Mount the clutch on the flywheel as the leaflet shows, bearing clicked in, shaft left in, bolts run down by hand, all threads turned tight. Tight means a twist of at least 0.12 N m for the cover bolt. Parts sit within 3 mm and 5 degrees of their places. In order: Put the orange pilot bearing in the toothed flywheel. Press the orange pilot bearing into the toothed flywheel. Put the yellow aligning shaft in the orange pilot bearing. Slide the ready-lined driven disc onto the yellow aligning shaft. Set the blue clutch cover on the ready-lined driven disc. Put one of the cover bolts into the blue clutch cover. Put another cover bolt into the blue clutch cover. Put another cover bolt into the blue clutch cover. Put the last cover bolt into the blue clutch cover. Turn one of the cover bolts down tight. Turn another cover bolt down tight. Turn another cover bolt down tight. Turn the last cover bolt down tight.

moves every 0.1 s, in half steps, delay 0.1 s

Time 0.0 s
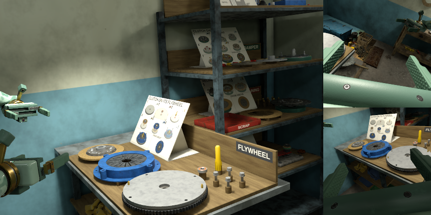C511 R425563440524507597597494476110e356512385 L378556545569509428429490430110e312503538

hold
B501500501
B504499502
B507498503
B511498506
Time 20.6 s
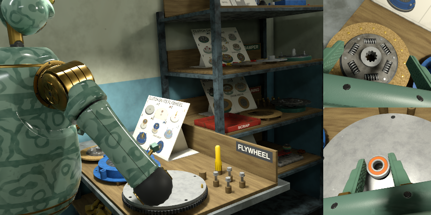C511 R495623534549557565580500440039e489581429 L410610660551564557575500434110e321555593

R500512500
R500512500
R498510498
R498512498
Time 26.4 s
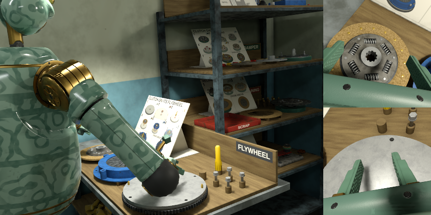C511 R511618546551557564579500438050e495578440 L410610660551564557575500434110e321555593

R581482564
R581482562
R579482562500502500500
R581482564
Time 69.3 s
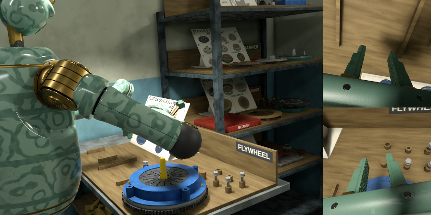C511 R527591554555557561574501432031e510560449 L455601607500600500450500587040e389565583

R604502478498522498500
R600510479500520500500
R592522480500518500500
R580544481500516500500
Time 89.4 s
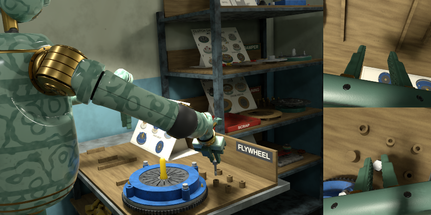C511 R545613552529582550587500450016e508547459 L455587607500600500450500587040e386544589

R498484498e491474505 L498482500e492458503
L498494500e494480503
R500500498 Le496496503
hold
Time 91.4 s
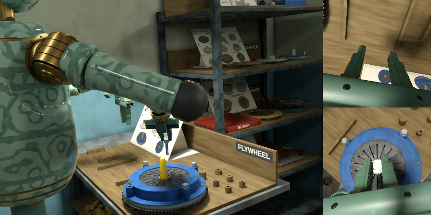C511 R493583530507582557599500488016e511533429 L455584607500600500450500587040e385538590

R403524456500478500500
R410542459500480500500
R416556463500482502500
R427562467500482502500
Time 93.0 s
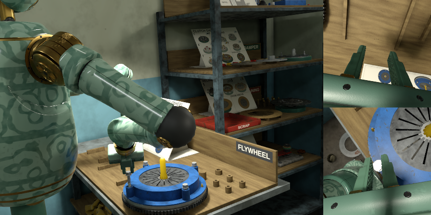C511 R464606517494582557599500510016e503546425 L455584607500600500450500587040e385538590

R500534500
R500526500
R500516498
R500504498
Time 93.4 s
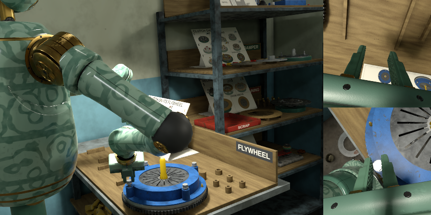C511 R464615517494582557599500510016e501549425 L455584607500600500450500587040e385538590

hold
hold
R502498500500498500512 L500498498500500500488
hold
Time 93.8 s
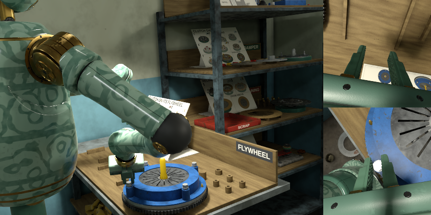C511 R464615517494582557599500511018e501549425 L455584607500600500450500587038e385538590

L500500500
R498500498
R502490498498500500500 L505506489500496500500
R508474497496500499500 L512516470500490500500
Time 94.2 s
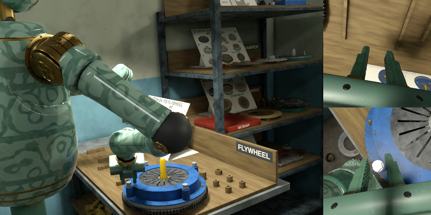C511 R464614517493582557599500511028e502548425 L455585607500600500449500586028e385538589

R531466490488500498500 L524528449500484500500
R564468482477500497500 L531538431500478498500
R585478475469500496500 L536544421500474500500
R591492474465500496500 L536544419500474500500
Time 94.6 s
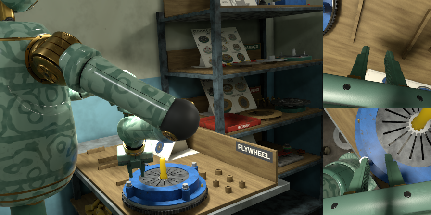C511 R474608514495588546599499511028e506542426 L461592595500600500438500578028e388542586

R591500472465500496500 L536546419500474500500
R591502472465500496500 L536544421500474498500
R591504472465500496500 L536544419500474498500
R589510472467498496500 L536544419500474500500
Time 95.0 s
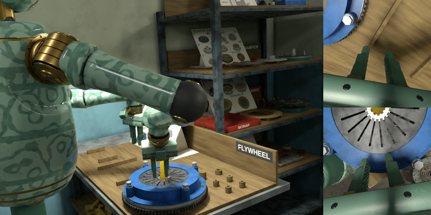C511 R497608507498598519599500511028e512531430 L470603574500600500422500562028e397548574

R581514475469498496500 L533540429500478500500
R566516479475500495500 L527532442502482498500
R541512487483500496500 L515520464502468498500
R516504496 L504508483500442500500
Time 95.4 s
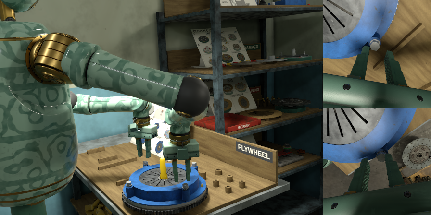C511 R511611502500600500599500512028e513531435 L476611562500600500411500545028e403550564

R502500500 L499500496500424500500
L500498500500418498500
L500498500500434498500
L498500500500470500500
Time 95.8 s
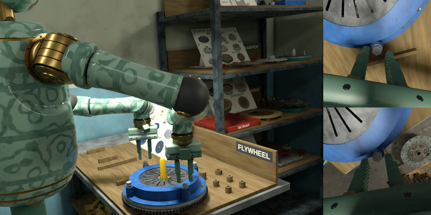C511 R511612502500600500599500512028e513531435 L476611561501600500400501490028e403551563

L498500500
hold
hold
R500508500 L500508502500508500500
R500518500 L500516502500514500500
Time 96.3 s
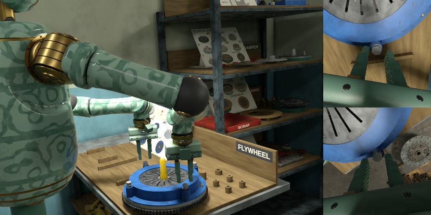C511 R511612502500600500599500512028e513531435 L476611561500600500401500488028e403551563

R500518500 L500520502500512500500
R500512500 L500518500
R498506500
hold
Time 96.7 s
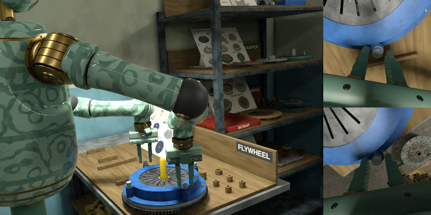C511 R512615502500600500599500512028e512533436 L476615562500600500400500495028e404551562

L498500500
R500500500500500500472 L498500500500500500472
L500500500
hold
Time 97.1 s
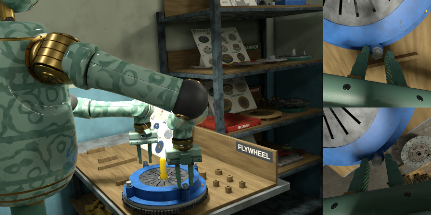C511 R512616502500600500599500512019e512533436 L476615562500600500400500495022e404551562

hold
R500498500500508500500 L500498500500508500500
R500498500500546500500 L500498500500544500500
R500498500500586500500 L500498500500582500500
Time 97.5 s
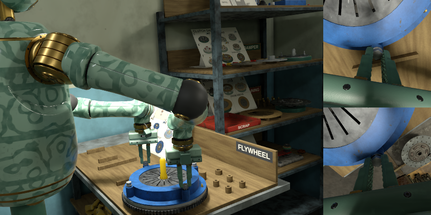C511 R511616502500600500600500509016e512533436 L476615562500600500400500498016e404551562

R500498500500602498500 L500500500500596498500
R500498500500606498500 L502500500500598498500
R500498500500606498500 L502498500500600500500
R500498500500608498500 L502498500500602500500
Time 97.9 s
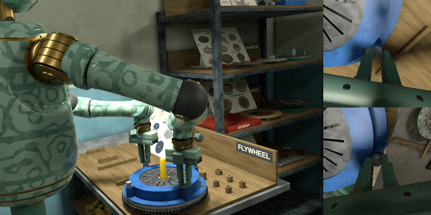C511 R511616502500600500580500440016e512533436 L476615562500600500421500562016e404551562

R500500500500608500500 L502498500500602498500e501490510
R500500500500606500500 L502498500500600498500
R500500500498606498500 L502498500500600498500
R500500500498606498500 L502498498500600498500
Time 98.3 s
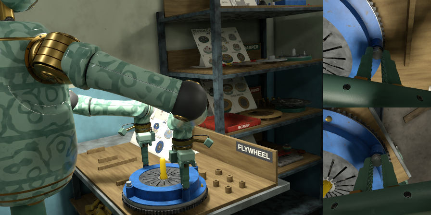C511 R511616503500600500499500400016e512534436 L476615562500600500498500600016e404549564

R500500498500606500500 L502498498500600498500
R500500498500606500500 L502498498500600498500
R500500498498608498500 L502498498500602500500
R500500498500608498500 L502498498500600500500
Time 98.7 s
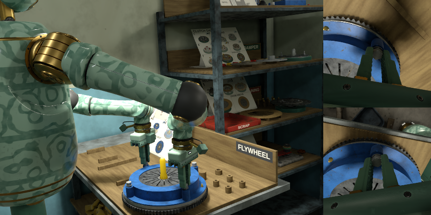C511 R511616503500600500426500432016e512534436 L476615562500600500568500573016e404548565

R500500498500608500500 L502498498500602498500
R500498498500606500500 L502498498498600498500
R500498498500606500500 L502498498498600498500
R500500498500608500500 L502498498500602498500
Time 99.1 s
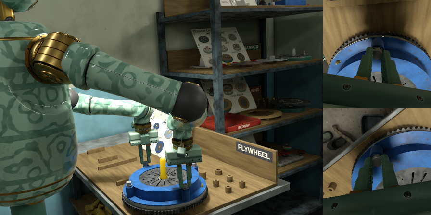C511 R512616503500600500400500509016e512534435 L476616562500600500600500504016e404547565

R500500498498608500500 L502498498500602498500e503492506
R500500498498606500500 L500498498500600498500
R500500498500606498500 L500500498500602498500
R500500498500606498500e502494502 L500498498500600498500
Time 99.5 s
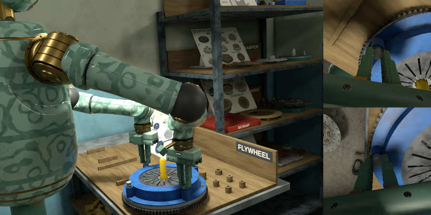C511 R512616503500600500431500572016e511535435 L476616562500600500580500440016e405546566

R500500498500608500500 L500498498500600498500
R500500498500608500500 L500500498500602500500
R500500498498608498500 L500500498500602500500
R500500498498600498500 L500498498498594500500
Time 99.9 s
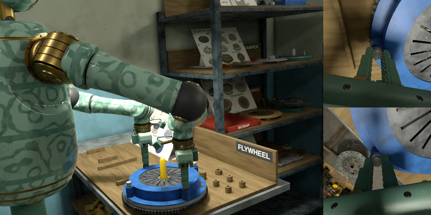C511 R512616503500600500517500598016e512534435 L476616562500600501504501400016e405546566

R500498500500560500500 L500498498498556500500
R500498498500520500500
L500498498500502500500
hold
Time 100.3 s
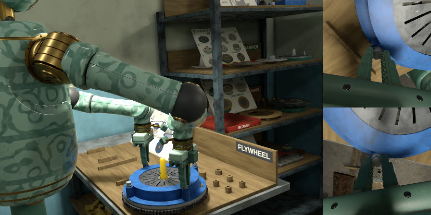C511 R512616502500600500552500585016e511534435 L476616562500600500470500405016e405546566

R500498500500500500510 L500498498500500498510
hold
hold
hold
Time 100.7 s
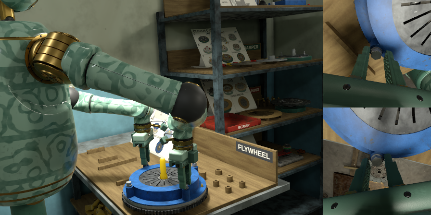C511 R512616502500600500552500585026e511534435 L476615561501600500469500405026e405546566

R498500500500492500500 L498500502500492502500
R498500498500454500500 L498500500500456502500
R498500498500416500500 L500500500500416500500
R500498500500400500500 L500500500500400500500e498500502
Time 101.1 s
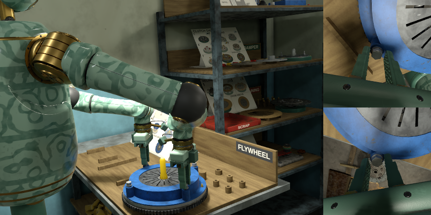C511 R512616502500600500530500595026e511534435 L476616562500600500493500400026e405546566

R500498500500396500500 L498500498500396500500
R500500500500396502500 L500498500500394500500
R498500500500396502500 L500498500500396500500
R498500500500396500500 L498500498500398502500
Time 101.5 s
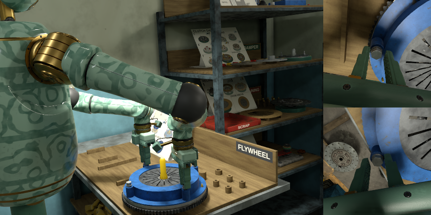C511 R512616502500600500461500592026e512534435 L476616562501600500560500420026e405546566

R500498500500396500500 L498500500500396502500
R500498500500396500500 L500498500500396500500
R500500498500394500500e502494502 L500498500500396500500
R498500498500396502500 L500500500500396500500
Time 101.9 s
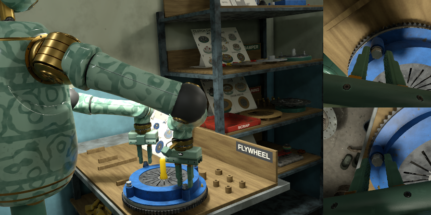C511 R512616503500600500407500536026e511535435 L476616562500600500599500487026e404547565

R500498500500398502500 L500500498500396502500e500498500
R500498500500396500500 L498500500500396502500
R500498500500396500500 L498498500500396500500
R500498500500396500500 L498498500500396500500
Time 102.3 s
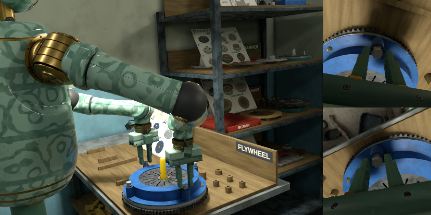C511 R512616502500600500409500458026e512534436 L476616562500600500578500562026e404548565

R498500500500394500500 L498500500500396502500
R498500500500394500500 L500500498500396500500
R500500500500396502500 L500500498500394500500
R500498500500398502500 L500498500500396500500
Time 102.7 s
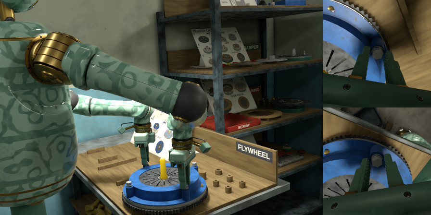C511 R512616502500600499469499405026e512534436 L476616561501600500509500600026e404549564

R500498500502396500500 L500498500500394500500
R500500498502396500500 L500500500500396500500e502498498
R498500498500394502500 L498500500500396502500
R498498500500396502500 L498498500500396500500
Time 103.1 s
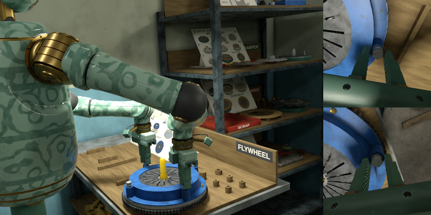C511 R512616502500600500555500416026e512534436 L476616562501600500427500569026e404550563

R500498500500398500500 L500500500500396500500
R500500500500396500500e502494502 L500500500500396500500
R500500500500404500500 L498500498500404500500
R500498500500442500500 L500498498500442500500
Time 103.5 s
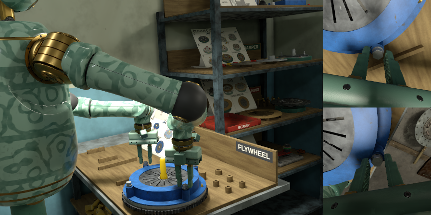C511 R512616503500600499598500481026e512533436 L476616562500600500400500496026e404551561

R498500498500480502500 L500498500500482500500
hold
R500500500500500500474 L498500500500500500474
R500498500
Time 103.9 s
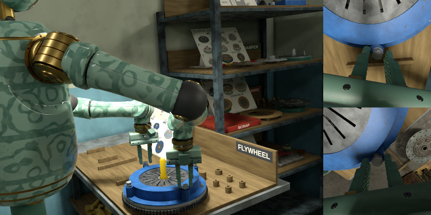C511 R512616502500600499600500498026e512533436 L476616562500600500402500479026e404551561

hold
hold
R500498500500508500500 L500498500500508500500
R500498500500546498500 L500498500500544500500
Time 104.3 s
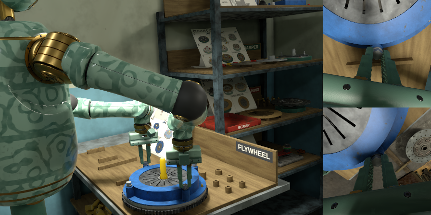C511 R511616502500600499600500498016e512533436 L476616562500600500402500479016e404551561

R500498500500586498500 L500498500500584498500
R500498500500602498500 L500500500500602498500
R500498500500604498500 L500500500500604500500
R500498500500602498500 L502500500500604500500
